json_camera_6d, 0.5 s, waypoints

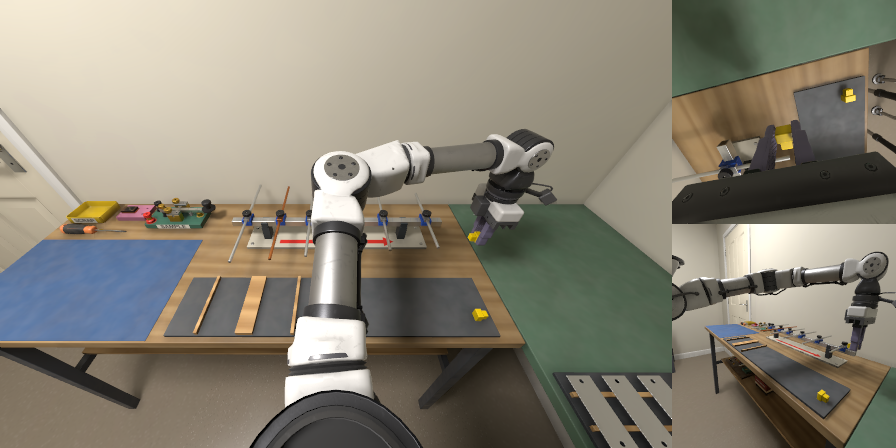R 356 31 605, 0 75 66, -1 66 -75, 21. Base. Head 0 42. Camera 1367, 0 -74 -67
{"arm": {"position": [0.356, 0.031, 0.605], "rotation": [1.000, 0.003, -0.009, -0.009, 0.660, -0.751], "gripper": 0.021}, "base": [0.000, 0.000, 0.000], "head": [0.002, 0.731]}

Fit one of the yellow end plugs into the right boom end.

{"arm": {"position": [0.356, -0.030, 0.716], "rotation": [1.000, -0.003, -0.015, -0.009, 0.660, -0.751], "gripper": 0.012}, "base": [0.000, 0.000, 0.000], "head": [0.002, 0.731]}
